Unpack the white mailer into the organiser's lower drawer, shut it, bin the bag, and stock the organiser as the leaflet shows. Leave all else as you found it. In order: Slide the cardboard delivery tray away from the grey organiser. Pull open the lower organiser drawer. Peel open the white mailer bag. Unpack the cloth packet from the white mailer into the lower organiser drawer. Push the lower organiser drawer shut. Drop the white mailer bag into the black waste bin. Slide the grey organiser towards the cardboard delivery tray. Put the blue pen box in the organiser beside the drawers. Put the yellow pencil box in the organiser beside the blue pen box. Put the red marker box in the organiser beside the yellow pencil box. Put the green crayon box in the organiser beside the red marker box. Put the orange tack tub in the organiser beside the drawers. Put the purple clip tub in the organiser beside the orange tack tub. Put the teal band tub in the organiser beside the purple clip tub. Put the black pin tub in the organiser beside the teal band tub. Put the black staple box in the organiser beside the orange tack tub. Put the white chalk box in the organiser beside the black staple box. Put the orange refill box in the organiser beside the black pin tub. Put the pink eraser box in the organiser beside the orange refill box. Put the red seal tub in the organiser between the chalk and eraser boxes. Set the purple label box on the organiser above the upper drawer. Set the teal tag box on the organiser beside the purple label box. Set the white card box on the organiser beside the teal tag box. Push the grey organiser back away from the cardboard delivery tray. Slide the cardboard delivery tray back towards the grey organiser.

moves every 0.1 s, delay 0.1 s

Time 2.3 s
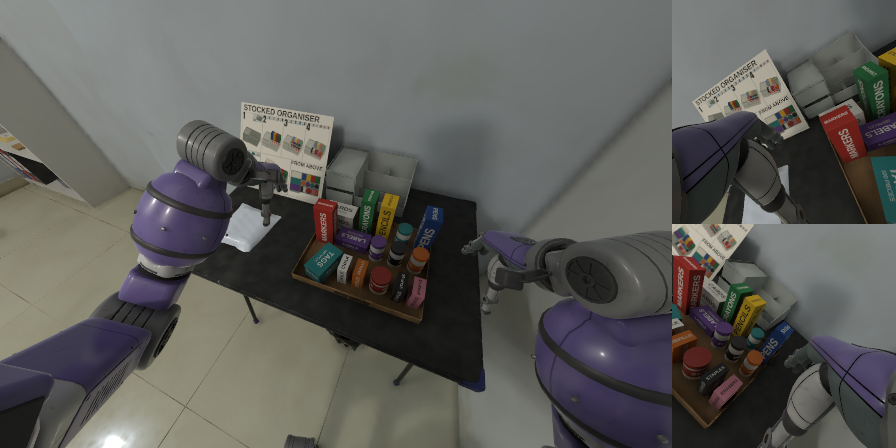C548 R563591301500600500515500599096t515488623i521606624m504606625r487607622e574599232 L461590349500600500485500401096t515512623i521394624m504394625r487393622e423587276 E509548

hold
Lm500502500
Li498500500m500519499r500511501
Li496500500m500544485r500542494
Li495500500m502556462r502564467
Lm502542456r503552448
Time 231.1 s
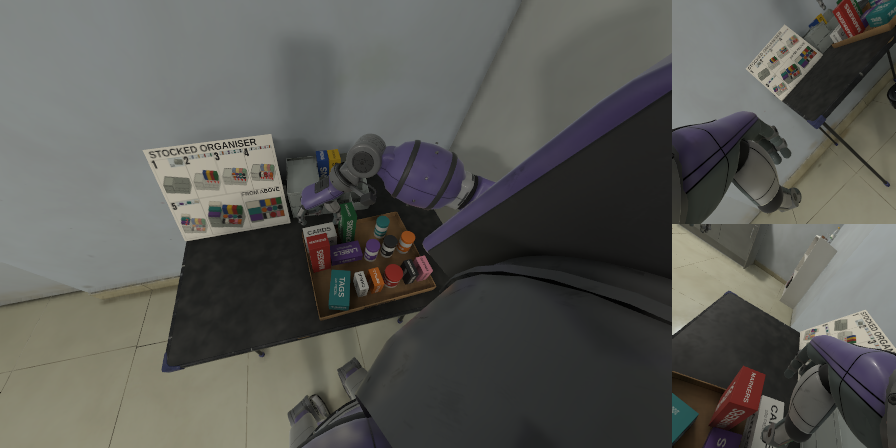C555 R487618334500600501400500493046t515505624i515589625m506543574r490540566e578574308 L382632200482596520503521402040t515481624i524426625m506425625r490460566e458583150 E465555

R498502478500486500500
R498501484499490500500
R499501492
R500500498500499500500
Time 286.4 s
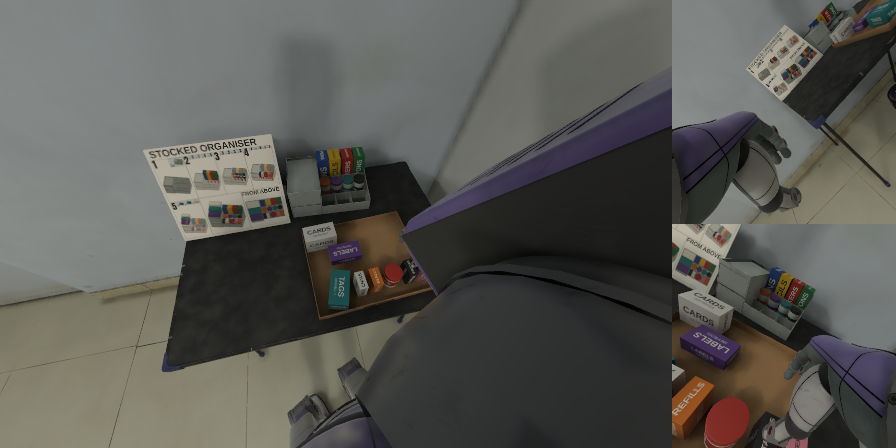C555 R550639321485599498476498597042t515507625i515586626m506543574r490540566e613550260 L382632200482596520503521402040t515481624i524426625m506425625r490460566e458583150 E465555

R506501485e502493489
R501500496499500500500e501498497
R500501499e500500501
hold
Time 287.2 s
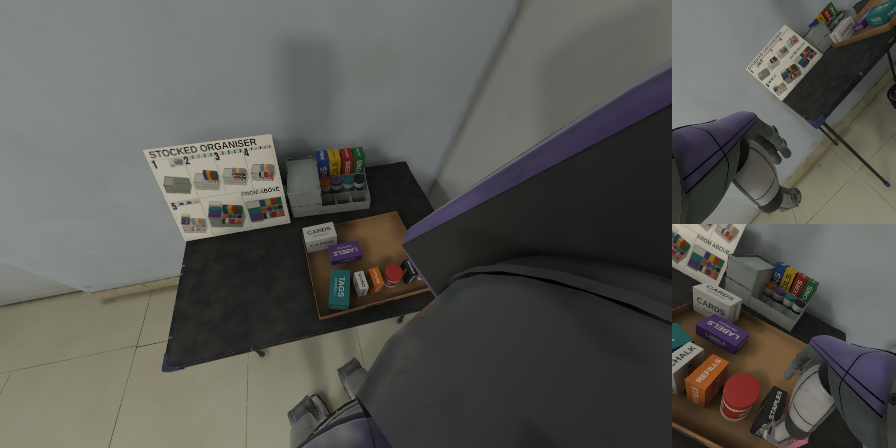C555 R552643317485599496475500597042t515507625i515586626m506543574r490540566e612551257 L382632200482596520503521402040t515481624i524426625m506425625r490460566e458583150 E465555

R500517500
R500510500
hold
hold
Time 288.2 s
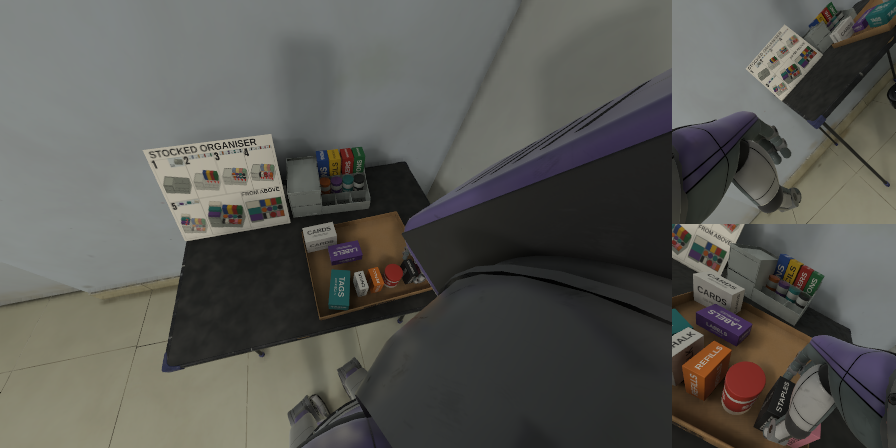C555 R552648317485599496475500597038t515509625i515582626m506543574r490540566e611555257 L382632200482596520503521402040t515481624i524426625m506425625r490460566e458583150 E465555

Rt500503500i500495500
Rt500503500i500495500
Rt500504500i500499500
hold
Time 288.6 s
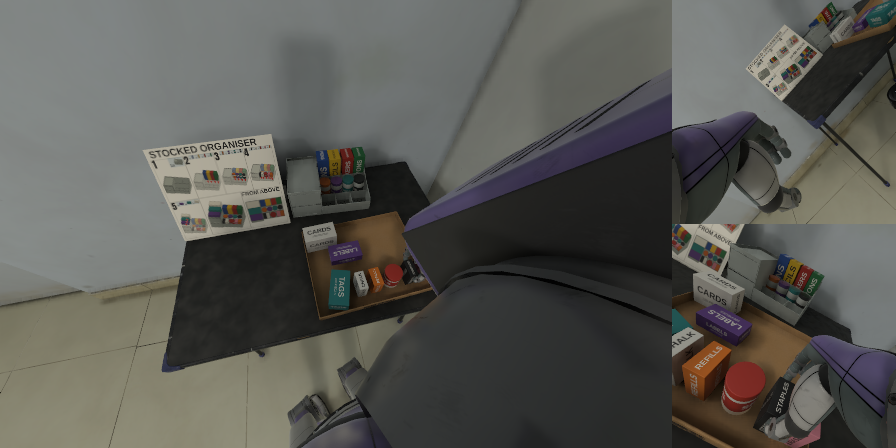C555 R552648317485599496475500597033t514512625i515577626m506543574r490540566e611555257 L382632200482596520503521402040t515481624i524426625m506425625r490460566e458583150 E465555

Rt501502499i501496499
Rt501505499i501490498m500500498r500500498
Rt501507499i501488498m501500497r500500497
Ri500491499
R500500500t500509499m500500497r500500497
Ri501492499m500500497r500500497
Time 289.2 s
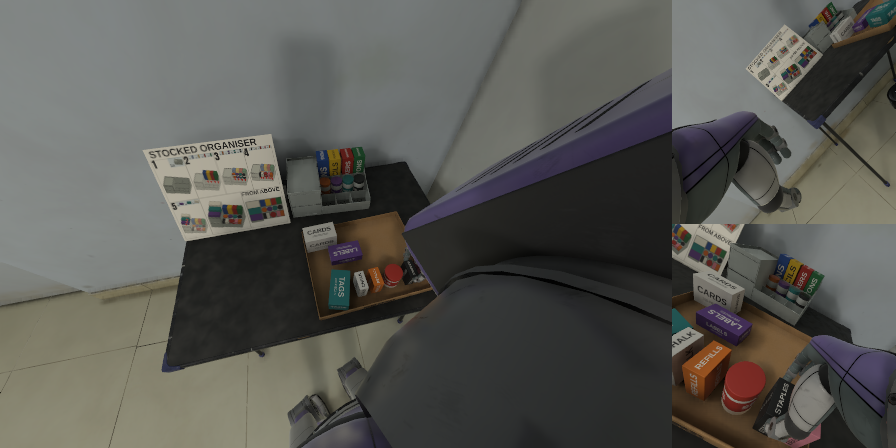C555 R552648317485599496475500597031t515513624i515574625m507543571r490540563e611555257 L382632200482596520503521402040t515481624i524426625m506425625r490460566e458583150 E465555

Rm500500497
R500498500m500500497r500500497
R500486500
R500471500m500500497r500501497
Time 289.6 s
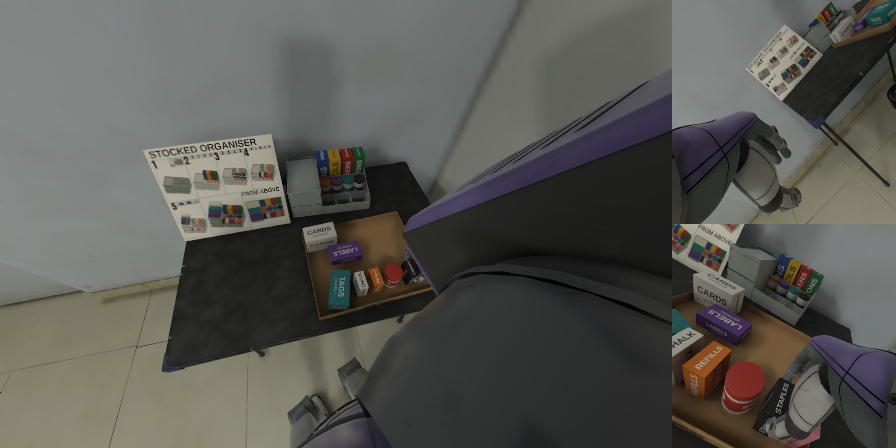C555 R552646317485599496475500597031t515513624i515575625m506543567r490540559e612553257 L382632200482596520503521402040t515481624i524426625m506425625r490460566e458583150 E465555

R499460500
R499455502m500500497r500501498e503484478
R490465511501501500500e494512474
R478478522502501501500e488534491
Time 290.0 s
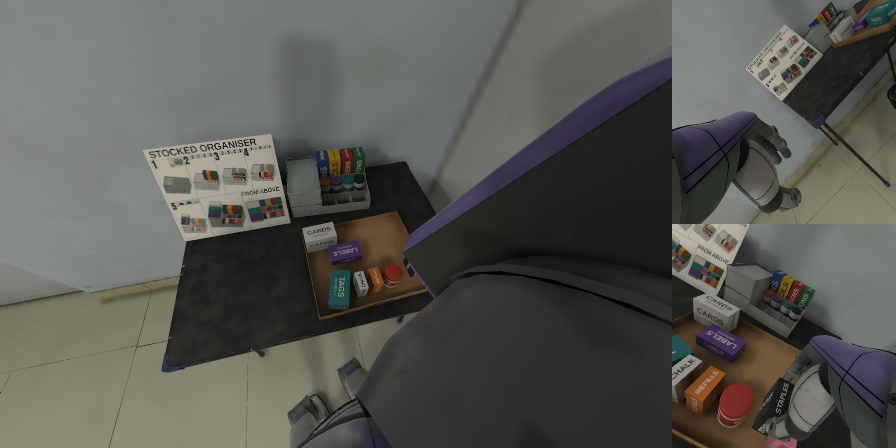C555 R550629319485599497476499597031t514513624i515575625m506543564r490542557e613548251 L382632200482596520503521402040t515481624i524426625m506425625r490460566e458583150 E465555

R470492532502501501500m500501499r500501499e486541517
R467501537502501500500
R466505537502501500500
R466504537503502501500
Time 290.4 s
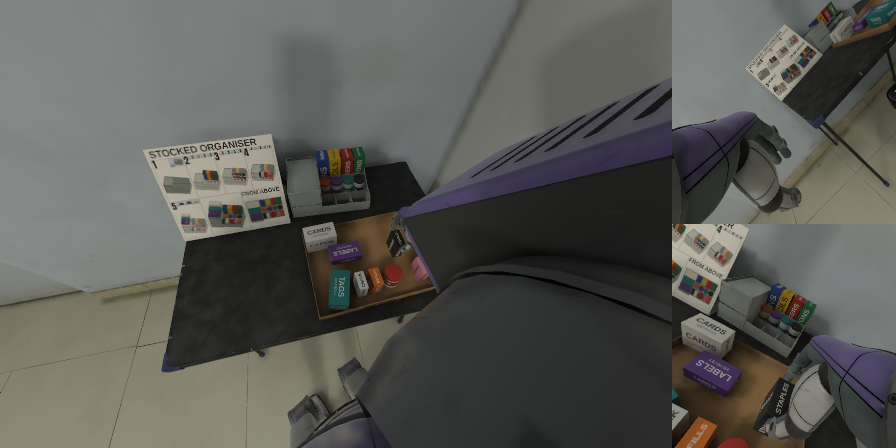C555 R539628332484599499477497597031t514513624i515575625m506544563r490542556e608561258 L382632200482596520503521402040t515481624i524426625m506425625r490460566e458583149 E465555

R465505537503502501500
R464505538503502500500
R465504538502502501500
R465504538502502501500
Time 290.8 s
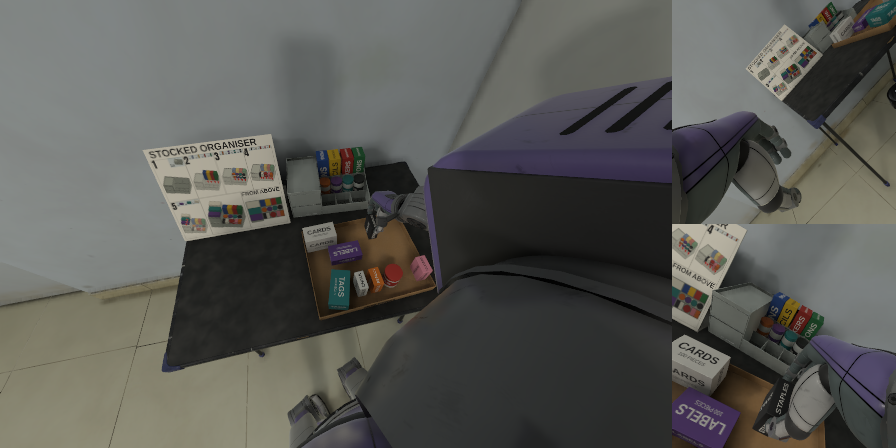C555 R523631348484599503480494598031t514513624i515575625m506544563r490543556e597576274 L382632200482596520503521402040t515481624i524426625m506425625r490460566e458583150 E465555

R465504538503502501500
R465504537503502501500
R465504537503502501500
R466505537503502501500
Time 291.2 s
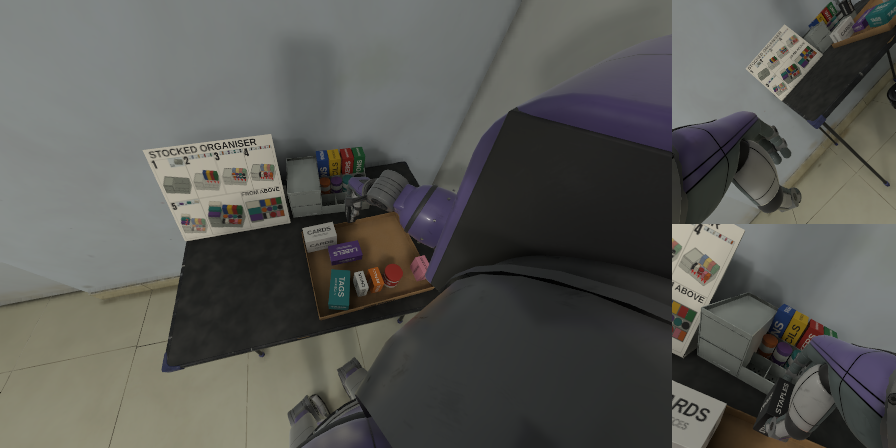C555 R508633364483598506483491598031t514513624i515575625m506544563r490543556e581586287 L382632200482596520503521402040t515481624i524426625m506425625r490460566e458583150 E465555

R466505536503501501500
R466504536503501501500
R472503529
R480502521502501500500e476499514
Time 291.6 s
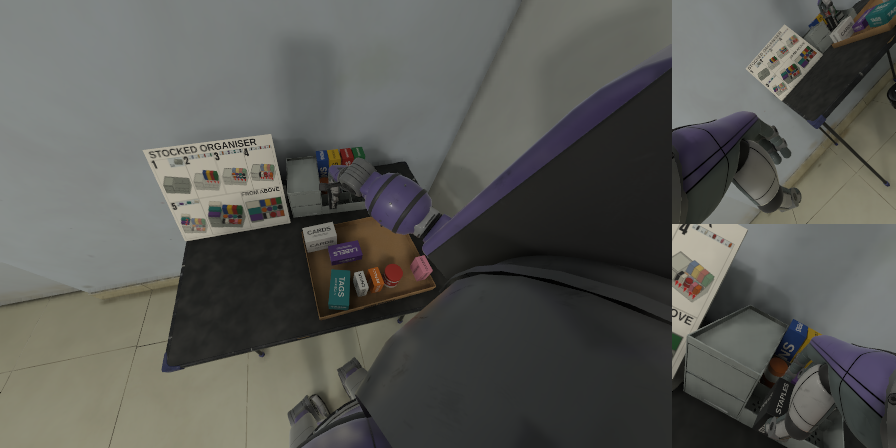C555 R493635380482598510484487598031t514513624i515575625m506544563r490543556e562591297 L382632200482596520503521402040t515481624i524426625m506425625r490460566e458583150 E465555

R489501512
R497500504501501501500t502509500m500501500r500501500
hold
hold
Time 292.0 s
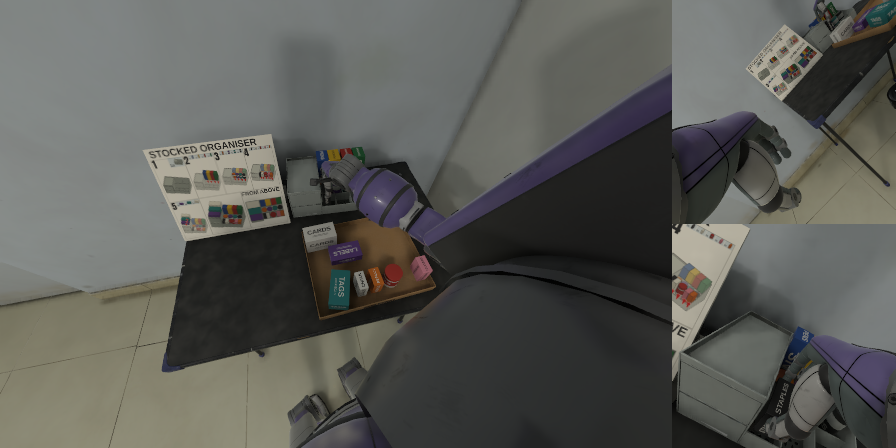C555 R489636384482598511486486598031t515513624i515575625m506545563r490543556e555590301 L382632200482596520503521402040t515481624i524426625m506425625r490460566e458583150 E465555

hold
R498500500
R496501499
R495502499
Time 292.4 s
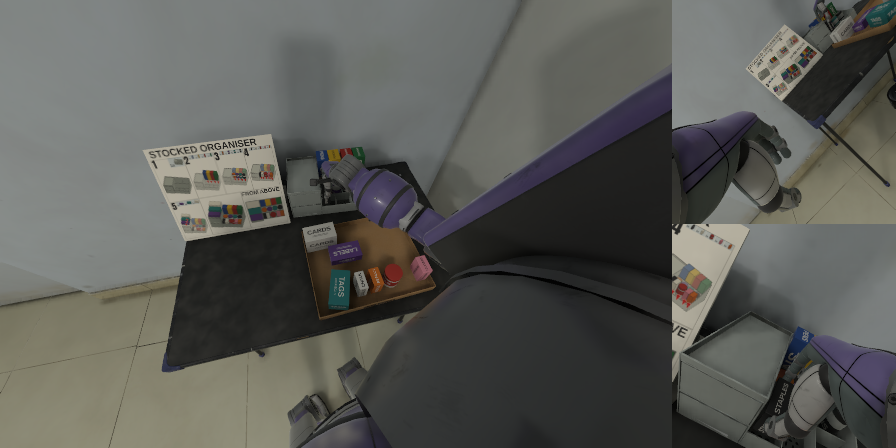C555 R488636384482598512486486598031t516513625i515575625m506545563r490543556e555591301 L382632200482596520503521402040t515481624i524426625m506425625r490460566e458583150 E465555

R496503499
R497504499
R498505498
R499504498
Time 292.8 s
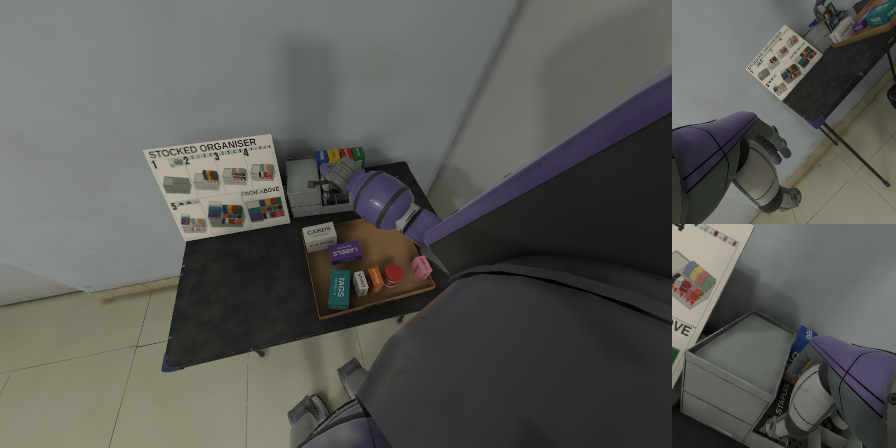C555 R488638384482598512486486598031t514513625i515575625m506545563r490543556e553591301 L382632200482596520503521402040t515481624i524426625m506425625r490460566e458583150 E465555

R500498500
hold
R499498501
hold
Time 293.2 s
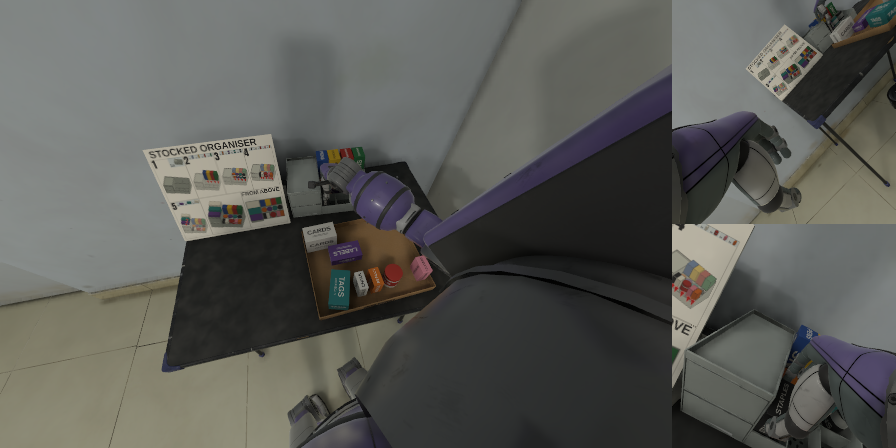C555 R488638384482598511486486598031t514513625i515574625m506545563r490543556e554591301 L382632200482596520503521402040t515481624i524426625m506425625r490460566e458583150 E465555

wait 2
R499495500
R499492500
R499493500
hold
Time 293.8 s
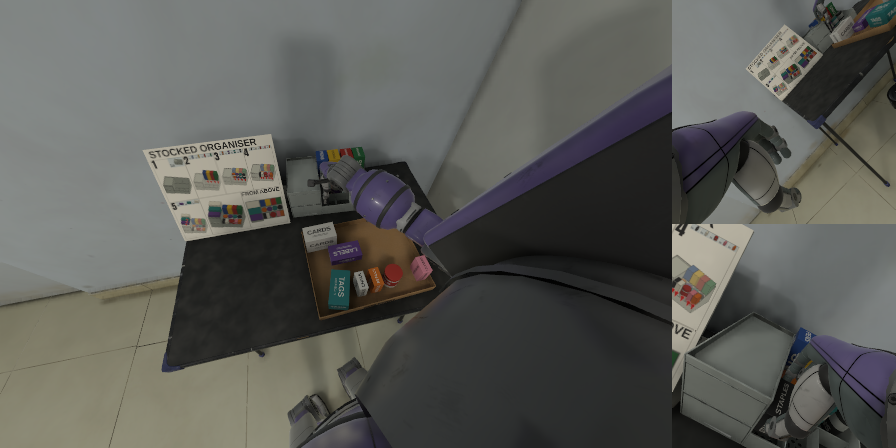C555 R487636384482598512486486598032t515513625i515575625m506545563r490543556e554591301 L382632200482596520503521402040t515481624i524426625m506425625r490460566e458583150 E465555

hold
hold
R499501500
R498502500
R496503500
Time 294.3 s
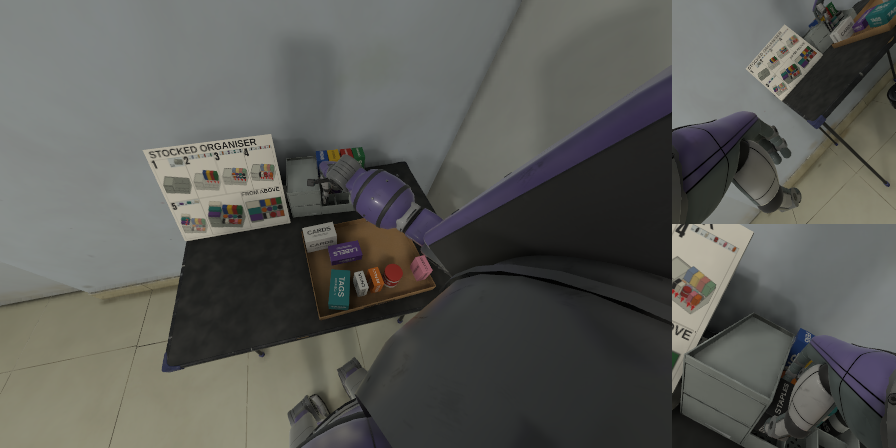C555 R487636384482598512486486598031t515513625i515575625m506545563r490543556e554591301 L382632200482596520503521402040t515481624i524426625m506425625r490460566e458583150 E465555

R496504500
R498505499
R499505498
R500504497
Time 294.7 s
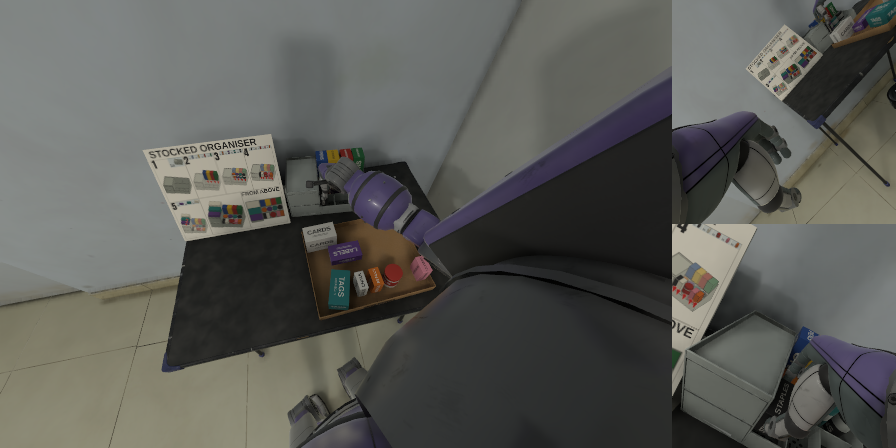C555 R486638384482598512486486598031t515513625i515575625m506545563r490543556e553591301 L382632200482596520503521402040t515481624i524426625m506425625r490460566e458583150 E465555

R500504499499500499500
R499504501
R499503501499500500500
Rt500509499
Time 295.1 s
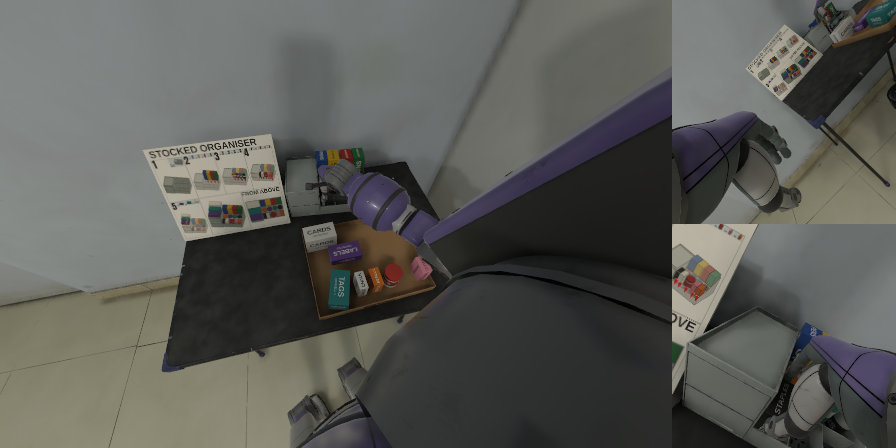C555 R486640383483598510486487598031t515513625i515575625m506545563r490543556e552592301 L382632200482596520503521402040t515481624i524426625m506425625r490460566e458583150 E465555

hold
hold
R500506502498500499500
R500513504495500499500
R499516504495500499500
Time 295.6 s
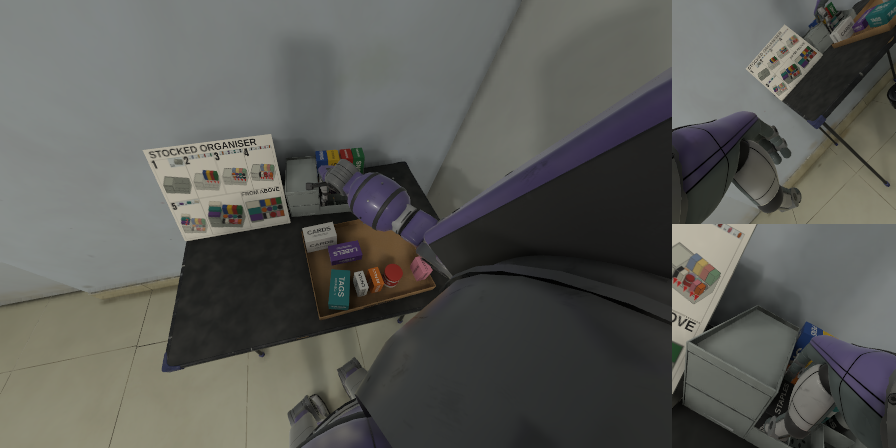C555 R486642384483598508486489598031t515513625i515575625m506545563r490543556e550591302 L382632200482596520503521402040t515481624i524426625m506425625r490460566e458583150 E465555

R499514503496500500500
R500511502497500500500
R500508501t500506499i501493499
R500504499t500502500i500498500
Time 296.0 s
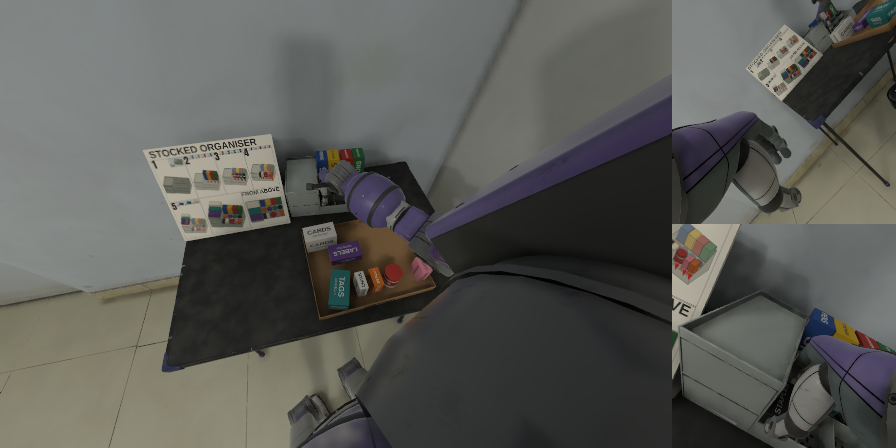C555 R486647385484599503486495599031t515513625i515575625m506545563r490543556e548590303 L382632200482596520503521402040t515481624i524426625m506425625r490460566e458583150 E465555

Rt500499500i500501500
Ri500501500
Rt500498500i500502500
Rt500497500i500502500
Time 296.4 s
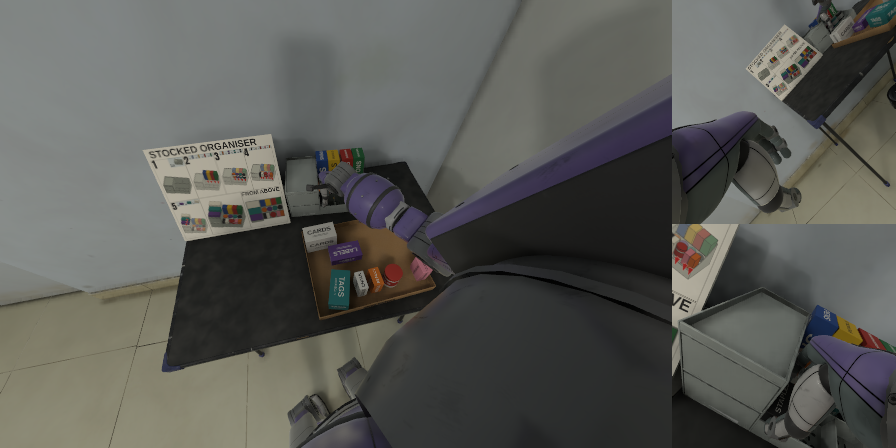C555 R486648385484599503486495599033t515512624i515577625m506545563r490543556e547591303 L382632200482596520503521402040t515481624i524426625m506425625r490460566e458583150 E465555

Rt500496500i500503500
Rt500499500i500504500
R500496500
R500486500
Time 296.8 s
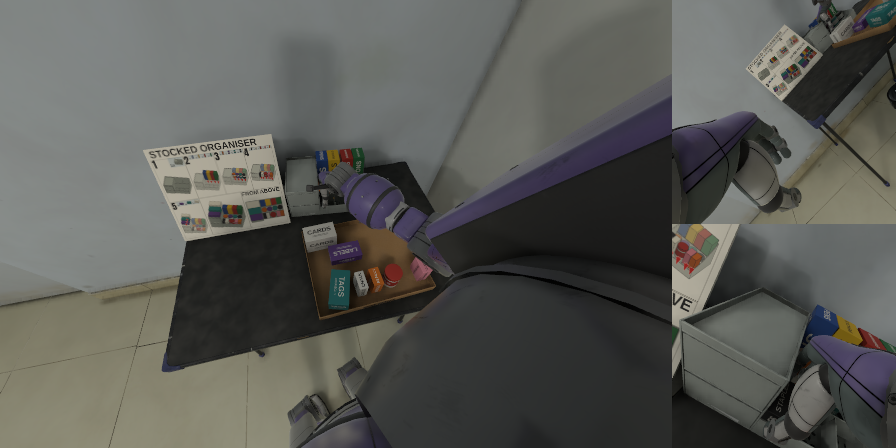C555 R486648385484599503486495599037t515509624i515578626m506545563r490543556e547591303 L382632200482596520503521402040t515481624i524426625m506425625r490460566e458583150 E465555

R502479496t500498500i500508499m500499502r500499502
R504481487499500499500t500497500i500508500m500499505r500498506
R509487476499499498500i500505500m500500506r500497507
R514494462499498498500i500501500m500500506r500498507
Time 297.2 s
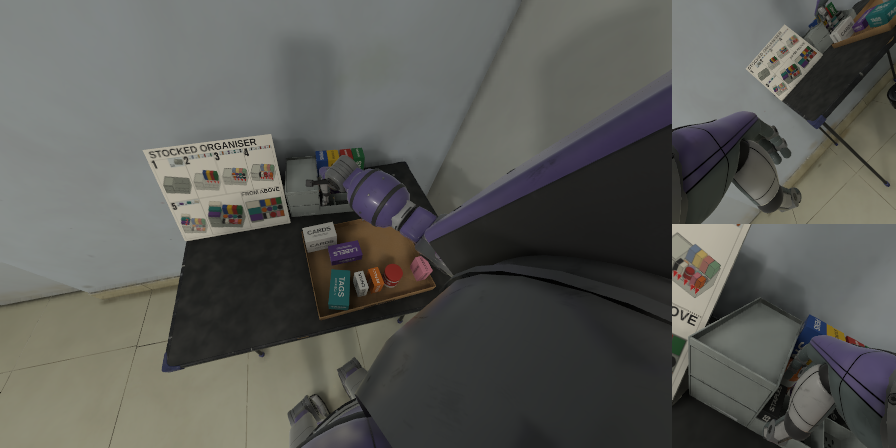C555 R488640379485599502485496599043t515508625i515588625m506544567r490541561e554591301 L382632200482596520503521402040t515481624i524426625m506425625r490460566e458583150 E465555

R517498452500498498500m500500506e534504475
R518499449500498497500i500499500m500499505r500500503
R519500448499498496500
R519500448499498497500
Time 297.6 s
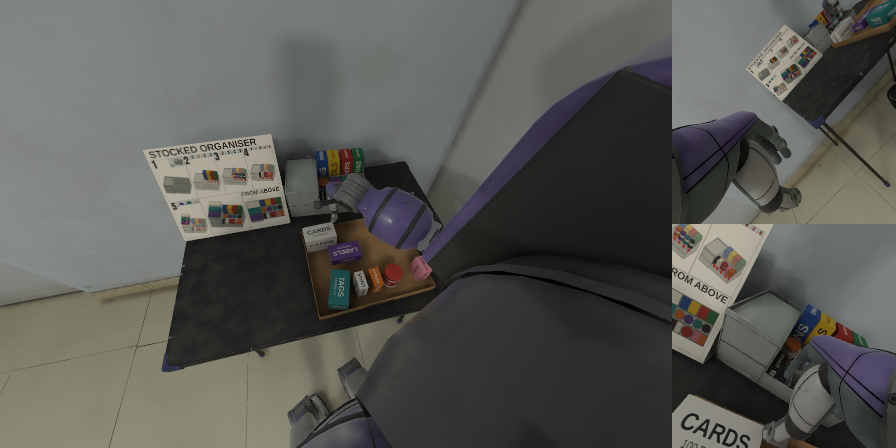C555 R496639357489599502482496598043t515507624i515586625m506544574r490540566e568592289 L382632200482596520503521402040t515481624i524426625m506425625r490460566e458583150 E465555

R518500449499498497500
R518500449499498496500
R519500448499498496500e527492471
R519500448499498497500e527489471
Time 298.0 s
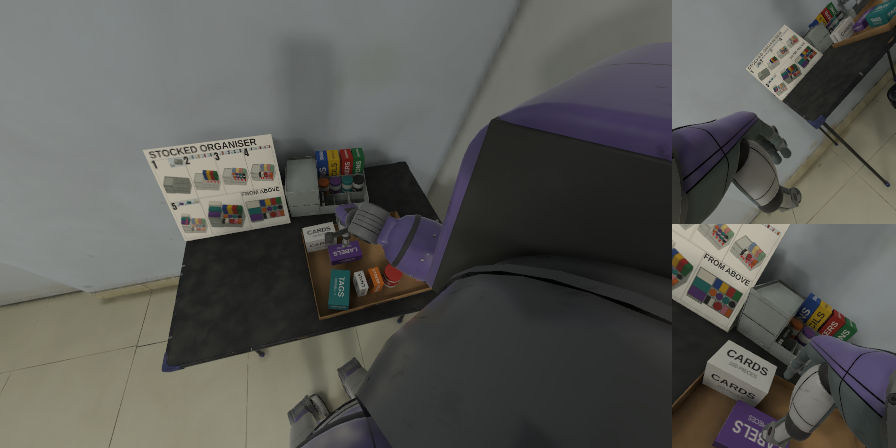C555 R504639338494600501479498598043t515507624i515586625m506544574r490540566e577592278 L382632200482596520503521402040t515481624i524426625m506425625r490460566e458583150 E465555

R518500450499498497500e524488470
R518500449499498497500e522487468
R516500454499498497500e519487470
R513500463499499497500e514489476
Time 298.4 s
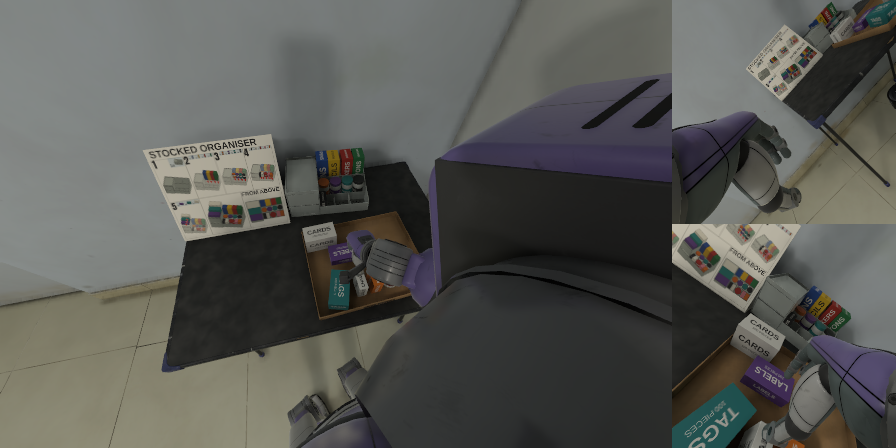C555 R513639313498600500476500597043t515507624i515586625m506544574r490540566e591584261 L382632200482596520503521402040t515481624i524426625m506425625r490460566e458583150 E465555

R508499477
R504501489
R501501497
hold
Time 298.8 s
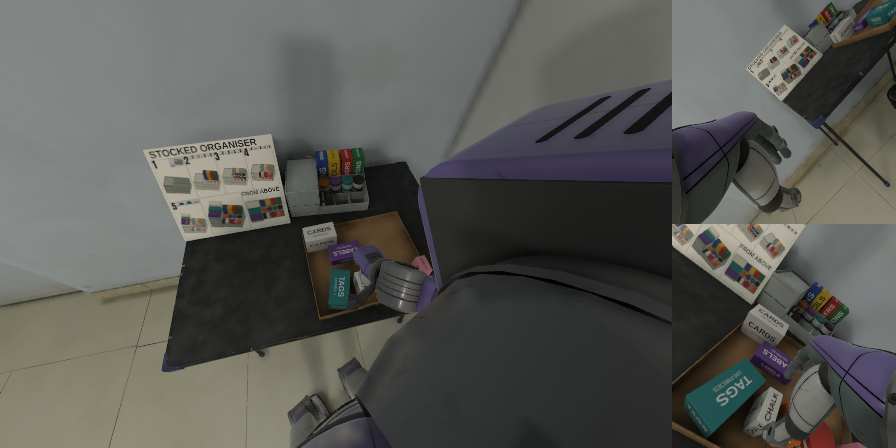C555 R515639307500600500476500597043t515507624i515586625m506544574r490540566e593583257 L382632200482596520503521402040t515481624i524426625m506425625r490460566e458583150 E465555

hold
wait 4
R500511500500499500500
R501521501
R501523501
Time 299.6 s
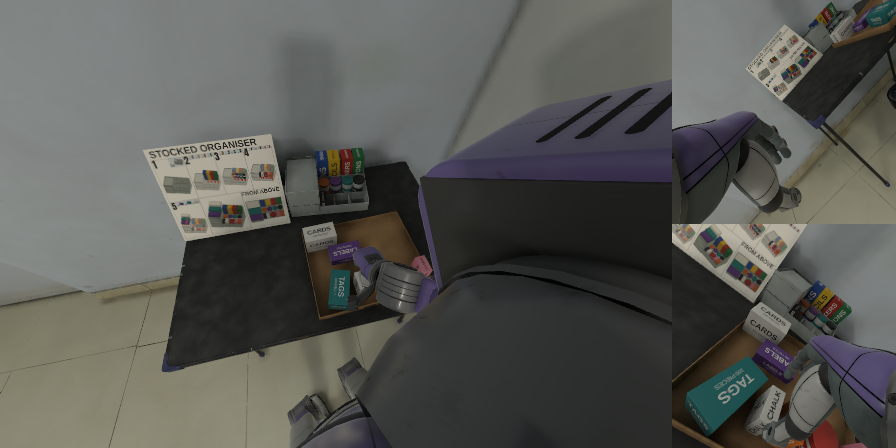C555 R515643307500600500475500597043t515507624i515586625m506544574r490540566e592583257 L382632200482596520503521402040t515481624i524426625m506425625r490460566e458583150 E465555

R501519500
R500511499
hold
hold
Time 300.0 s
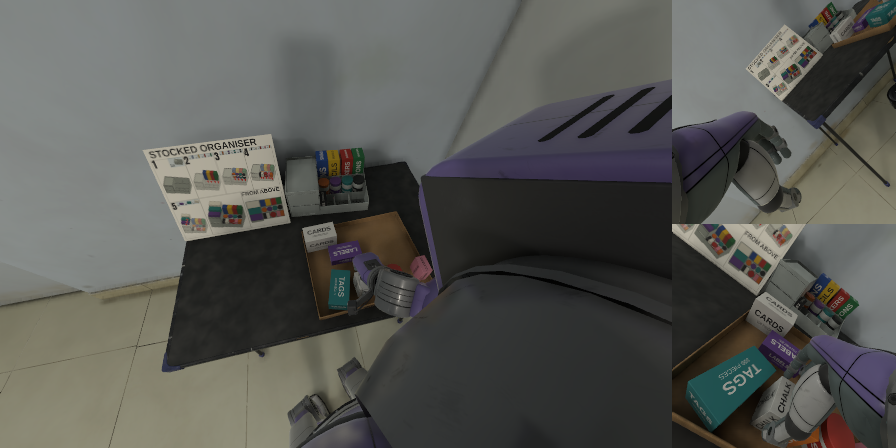C555 R515648307500600500475500597043t515507624i515586625m506544574r490540566e591584256 L382632200482596520503521402040t515481624i524426625m506425625r490460566e458583150 E465555

Rt500502500i500497500
Rt500504500i500495500
Ri500495500
Rt500504500i500495500
Rt500504500i500495500
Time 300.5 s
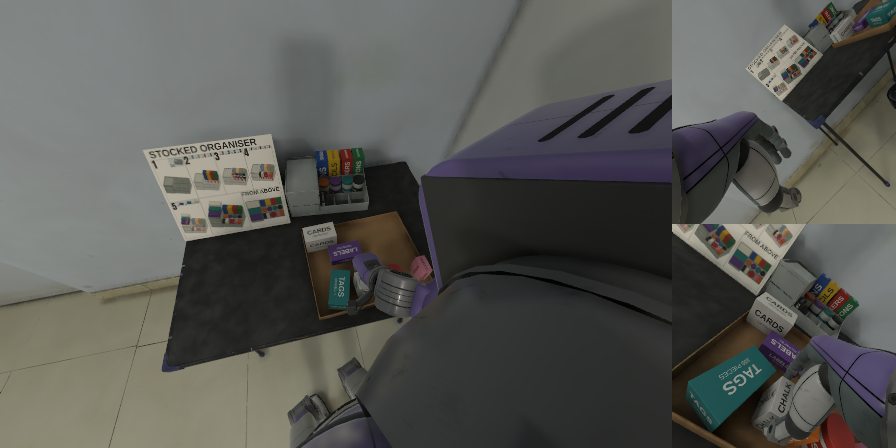C555 R515648307500600500475500597037t515510624i515581625m506544574r490540566e591584256 L382632200482596520503521402040t515481624i524426625m506425625r490460566e458583150 E465555

Ri500495500
Rt500503500i500495500
Rt500504500i500495500
Rt500501500i500499500
Rt501505499i501495499m500500499r500500499
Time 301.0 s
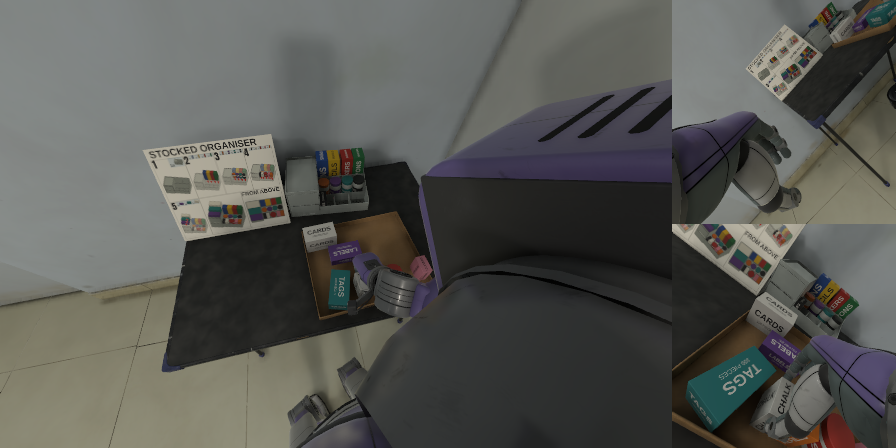C555 R515648307500600500475500597031t515513625i515577625m506544574r490540566e591584256 L382632200482596520503521402040t515481624i524426625m506425625r490460566e458583150 E465555

Rt501508499i501491499m500500497r500500497
hold
Rt500509499i501491499m500500497r500500497
Rm500500497r500500497
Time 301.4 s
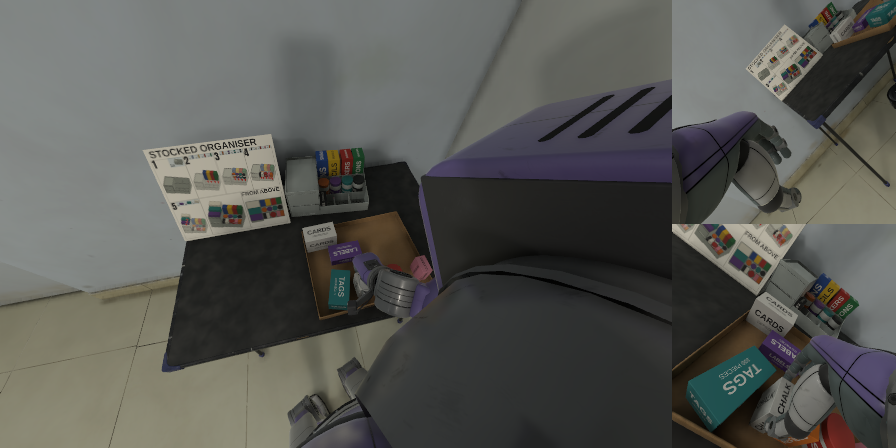C555 R515648307500600500475500597030t515514624i515576625m506544571r490540563e591584256 L382632200482596520503521402040t515481624i524426625m506425625r490460566e458583150 E465555

Rm500500497
R500498501m500500497r500500497
R500486503
R498472507501500500500m500500497r500501497e505496511
